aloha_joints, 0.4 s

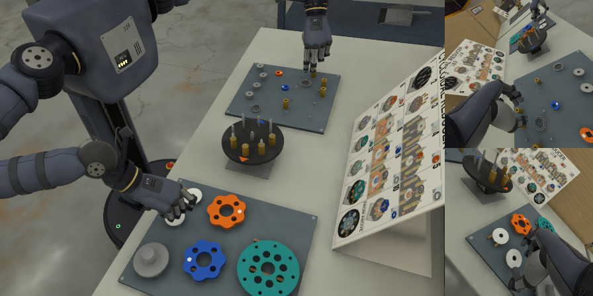R joints 58 82 -65 128 67 -53 26, 448 -285 33, 0 0 -100, 90 43 0, 32, tips 15 15 108, 16 79 109, 6 43 75, -10 40 66, -22 39 60. L joints 74 64 -65 92 106 -70 -41, 544 294 94, 2 0 -100, -43 90 -1, 26, tips 15 -26 124, 23 -68 125, 6 -68 125, -10 -40 66, -21 -39 59. Torso joints 642. Base. Camera 830 -571 707, -41 55 -73, 85 51 -9
[1.287, 1.116, -1.141, 1.613, 1.856, -1.226, -0.707, 0.27, 0.015, -0.026, 0.124, 0.023, -0.068, 0.125, 0.006, -0.068, 0.125, -0.010, -0.040, 0.066, -0.021, -0.039, 0.059, 1.005, 1.433, -1.135, 2.235, 1.171, -0.917, 0.445, 0.33, 0.015, 0.015, 0.108, 0.016, 0.079, 0.109, 0.006, 0.043, 0.075, -0.010, 0.040, 0.066, -0.022, 0.039, 0.060, 0.642, 0.000, 0.000, 0.000]

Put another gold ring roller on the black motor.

[1.278, 1.156, -1.179, 1.417, 1.998, -1.346, -1.075, 0.27, 0.015, -0.026, 0.124, 0.023, -0.068, 0.125, 0.006, -0.068, 0.125, -0.010, -0.041, 0.066, -0.021, -0.039, 0.059, 1.010, 1.433, -1.132, 2.236, 1.177, -0.922, 0.443, 0.33, 0.015, 0.014, 0.108, 0.016, 0.079, 0.109, 0.006, 0.044, 0.075, -0.010, 0.041, 0.066, -0.021, 0.039, 0.060, 0.640, 0.000, 0.000, 0.000]
